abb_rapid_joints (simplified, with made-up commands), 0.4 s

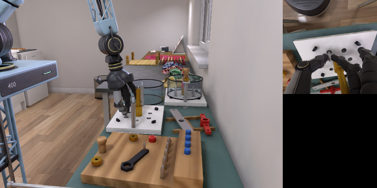R joints -25 30 -1 138 -16 2 -43, 497 189 65, 17 6 -98, 12 99 8, 5, tips 0 -16 175, 30 95 176, 0 12 177, -30 94 176. Torso joints 528. Camera 731 -689 406, -18 94 -29, 98 18 -1
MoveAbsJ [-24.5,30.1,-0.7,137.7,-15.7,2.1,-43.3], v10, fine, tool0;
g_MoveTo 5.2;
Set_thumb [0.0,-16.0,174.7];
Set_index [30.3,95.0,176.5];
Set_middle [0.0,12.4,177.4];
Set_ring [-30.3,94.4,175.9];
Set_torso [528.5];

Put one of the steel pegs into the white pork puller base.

MoveAbsJ [-24.9,31.2,-1.2,137.5,-15.8,1.2,-43.1], v20, fine, tool0;
g_MoveTo 0.0;
Set_thumb [0.0,-12.6,172.8];
Set_index [30.3,94.6,176.7];
Set_middle [0.0,5.7,174.6];
Set_ring [-30.3,94.4,175.8];
